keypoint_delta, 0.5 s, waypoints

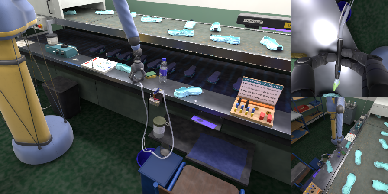R -61 811 1470, -1 100 0, -90 -1 -44, 7, tips 0 -17 157, 15 13 159, -15 13 159. Base. Camera 1562, 0 55 83, 100 -1 0

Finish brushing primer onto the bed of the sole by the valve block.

R500491501493500496506500502t500516490i500485492m500484492 B500500500
